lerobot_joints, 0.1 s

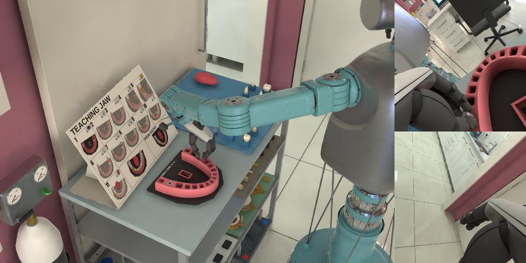R joints 68 74 -29 136 73 -104 61, 400 -329 272, 0 0 -100, 98 -20 0, 96, tips 15 -12 123, 21 106 124, 4 106 125. L joints 84 84 -94 76 114 -104 -146, 298 542 62, 0 -1 -100, 74 67 0, 5, tips 20 -36 124, 24 -58 125, 6 -54 124. Torso joints 303. Base. Camera -745 1158 1133, 68 -39 -63, -49 -87 1
{"right_j1.pos": 68.2, "right_j2.pos": 74.1, "right_j3.pos": -28.6, "right_j4.pos": 136.5, "right_j5.pos": 73.3, "right_j6.pos": -103.6, "right_j7.pos": 61.1, "right_grip.pos": 100, "right_thumb_x.pos": 15.0, "right_thumb_y.pos": -12.0, "right_thumb_z.pos": 123.1, "right_index_x.pos": 21.2, "right_index_y.pos": 105.6, "right_index_z.pos": 124.3, "right_middle_x.pos": 4.0, "right_middle_y.pos": 106.3, "right_middle_z.pos": 125.3, "left_j1.pos": 84.5, "left_j2.pos": 83.9, "left_j3.pos": -94.3, "left_j4.pos": 76.5, "left_j5.pos": 113.6, "left_j6.pos": -104.0, "left_j7.pos": -146.4, "left_grip.pos": 5, "left_thumb_x.pos": 20.0, "left_thumb_y.pos": -35.9, "left_thumb_z.pos": 124.1, "left_index_x.pos": 23.8, "left_index_y.pos": -57.6, "left_index_z.pos": 124.5, "left_middle_x.pos": 5.9, "left_middle_y.pos": -54.1, "left_middle_z.pos": 124.3, "t1.pos": 303.4, "forward.pos": 0.0, "left.pos": 0.0, "turn_left.pos": 0.0}

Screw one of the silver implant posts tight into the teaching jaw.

{"right_j1.pos": 68.2, "right_j2.pos": 74.1, "right_j3.pos": -28.5, "right_j4.pos": 136.6, "right_j5.pos": 73.4, "right_j6.pos": -103.6, "right_j7.pos": 61.1, "right_grip.pos": 100, "right_thumb_x.pos": 15.0, "right_thumb_y.pos": -12.0, "right_thumb_z.pos": 123.1, "right_index_x.pos": 21.2, "right_index_y.pos": 105.6, "right_index_z.pos": 124.3, "right_middle_x.pos": 4.0, "right_middle_y.pos": 106.3, "right_middle_z.pos": 125.3, "left_j1.pos": 83.4, "left_j2.pos": 86.1, "left_j3.pos": -93.6, "left_j4.pos": 75.6, "left_j5.pos": 118.6, "left_j6.pos": -100.5, "left_j7.pos": -138.4, "left_grip.pos": 7, "left_thumb_x.pos": 19.8, "left_thumb_y.pos": -35.7, "left_thumb_z.pos": 123.8, "left_index_x.pos": 24.3, "left_index_y.pos": -59.1, "left_index_z.pos": 124.5, "left_middle_x.pos": 6.0, "left_middle_y.pos": -55.7, "left_middle_z.pos": 124.2, "t1.pos": 303.4, "forward.pos": 0.0, "left.pos": 0.1, "turn_left.pos": 0.0}
